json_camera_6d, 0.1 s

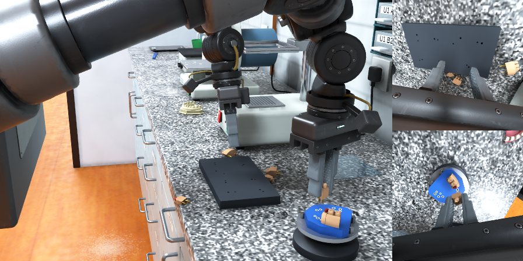R 199 89 717, -1 95 32, -82 18 -55, 16. L 84 21 1009, 12 99 12, 3 -12 99, 47. Camera 429, 0 -95 -32
{"right": {"position": [0.199, 0.089, 0.717], "rotation": [0.574, 0.264, -0.775, -0.818, 0.178, -0.546], "gripper": 0.016}, "left": {"position": [0.084, 0.021, 1.009], "rotation": [-0.992, 0.118, 0.043, 0.028, -0.122, 0.992], "gripper": 0.047}}

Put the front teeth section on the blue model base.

{"right": {"position": [0.199, 0.088, 0.718], "rotation": [0.574, 0.264, -0.775, -0.819, 0.179, -0.546], "gripper": 0.000}, "left": {"position": [0.083, 0.014, 1.063], "rotation": [-0.900, -0.002, 0.436, 0.419, -0.276, 0.865], "gripper": 0.047}}
